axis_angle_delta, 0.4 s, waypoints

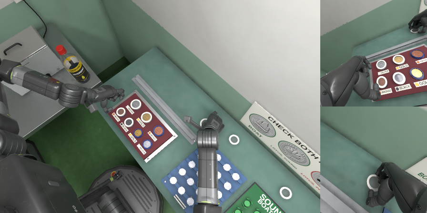R 621 -53 -6, -4 24 -97, 99 16 0, 30, tips 16 16 107, 16 78 107, 6 43 72, -10 40 63, -21 39 57. L 372 253 83, 4 -24 -97, -99 -17 0, 30, tips 15 -16 107, 16 -78 107, 6 -44 74, -10 -40 66, -22 -39 60. Base. Camera 337 -203 911, 19 35 -92, 76 -64 -9

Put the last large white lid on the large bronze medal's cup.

right position: -2.2 1.5 4.2; rotation: -0.04 0.01 1.00 1.7; gripper: 2.6; thumb: -0.1 0.3 -0.1; index: 0.0 -0.2 -0.1; middle: 0.0 0.0 -0.4; ring: 0.0 0.1 -0.3; little: 0.0 0.1 -0.3
left position: 0.0 0.0 0.0; rotation: 0.85 -0.52 0.01 0.1; gripper: 3.0; thumb: -0.1 0.0 0.0; index: 0.0 0.0 0.0; middle: 0.0 0.1 -0.1; ring: 0.0 0.0 -0.1; little: 0.1 0.0 -0.1
